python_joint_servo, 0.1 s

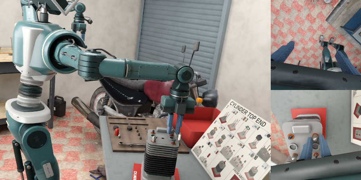R joints 75 100 -76 80 -87 89 95, 291 -660 205, 0 0 -100, 90 -43 0, 19. L joints -9 120 26 112 123 -92 32, 356 348 371, 0 0 -100, 0 -100 0, 110. Torso joints 486. Base. Camera -396 -1345 592, 57 78 -26, 82 -56 12
right.servo_j([1.302, 1.753, -1.326, 1.391, -1.515, 1.558, 1.654])
right.gripper.move(0.019)
left.servo_j([-0.160, 2.092, 0.457, 1.959, 2.146, -1.602, 0.563])
left.gripper.move(0.110)
torso.move(0.486)
base.move(0.000, 0.000, 0.000)

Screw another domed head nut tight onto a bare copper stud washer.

right.servo_j([1.277, 1.742, -1.305, 1.379, -1.514, 1.557, 1.167])
right.gripper.move(0.027)
left.servo_j([-0.161, 2.093, 0.458, 1.958, 2.146, -1.601, 0.563])
